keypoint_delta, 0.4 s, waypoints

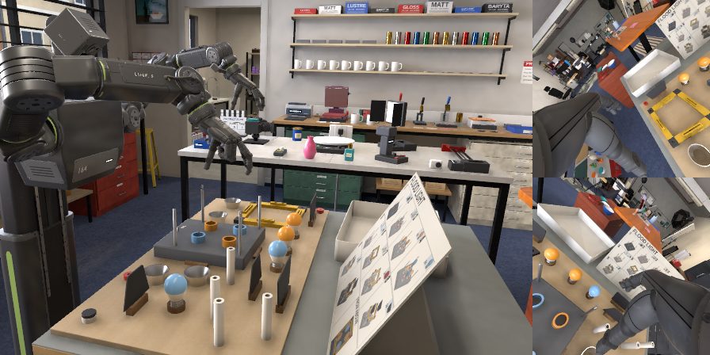R -83 215 887, 0 100 0, 97 0 -25, 81, tips 13 -11 103, 20 89 104, 5 90 105, -8 34 55, -18 33 50. L -63 124 1381, 2 100 -1, -98 2 19, 81, tips 13 11 103, 20 -89 104, 5 -90 105, -8 -33 56, -18 -33 50. Base. Camera 476, 1 26 97, 100 -3 0

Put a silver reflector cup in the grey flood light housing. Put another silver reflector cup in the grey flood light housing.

R500500500500500501500500501t500500500i500500500m500500500l501500500 L482541574495499486495500485t500500500i500500500r500500500l501500500 B500500500
